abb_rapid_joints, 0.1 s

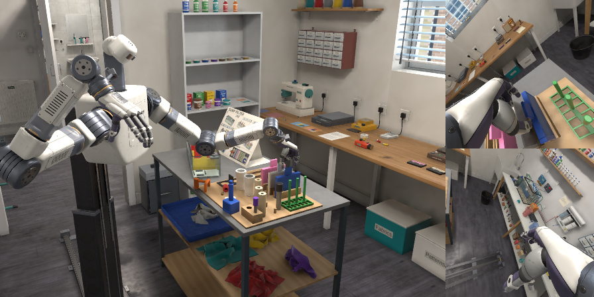R joints 131 96 -74 124 -79 107 -151, 320 -421 526, 0 0 -100, 100 0 0, 96, tips 15 -12 123, 21 106 124, 4 106 125, -13 107 122, -28 104 102. L joints 43 22 -10 71 0 -84 42, 691 409 172, 0 0 -100, -73 -69 1, 39, tips 15 -10 125, 15 -84 126, 6 -44 74, -10 -40 66, -22 -39 60. Torso joints 835. Base. Camera 852 -1395 869, -25 91 -33, 97 26 -1
T_ROB_R: MoveAbsJ [131.2,96.3,-74.1,123.5,-79.0,106.9,-151.2], vmax, fine, tool0;
T_ROB_R: g_MoveTo 96.0;
T_ROB_R: Set_thumb [15.0,-12.1,123.1];
T_ROB_R: Set_index [21.1,105.7,124.2];
T_ROB_R: Set_middle [4.0,106.3,125.3];
T_ROB_R: Set_ring [-12.5,106.7,121.6];
T_ROB_R: Set_little [-28.1,104.4,102.2];
T_ROB_L: MoveAbsJ [43.1,22.1,-10.1,70.6,-0.3,-84.3,41.6], vmax, fine, tool0;
T_ROB_L: g_MoveTo 38.7;
T_ROB_L: Set_thumb [15.3,-10.1,124.5];
T_ROB_L: Set_index [15.2,-83.7,125.5];
T_ROB_L: Set_middle [5.9,-43.7,73.9];
T_ROB_L: Set_ring [-9.8,-40.0,66.1];
T_ROB_L: Set_little [-21.6,-38.7,59.7];
Set_torso [834.5];
Set_base [0.0,0.0,0.0];

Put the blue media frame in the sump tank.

T_ROB_R: MoveAbsJ [131.2,96.3,-74.1,123.5,-79.0,106.9,-151.3], vmax, fine, tool0;
T_ROB_L: MoveAbsJ [41.9,21.8,-10.2,69.7,-0.8,-82.3,42.3], vmax, fine, tool0;
T_ROB_L: g_MoveTo 33.6;
T_ROB_L: Set_thumb [15.3,-13.4,124.5];
T_ROB_L: Set_index [15.1,-78.9,125.5];
T_ROB_L: Set_middle [5.8,-43.9,73.6];
T_ROB_L: Set_ring [-10.0,-39.8,66.0];
T_ROB_L: Set_little [-21.3,-38.6,59.6];
Set_base [0.0,-0.1,0.0];
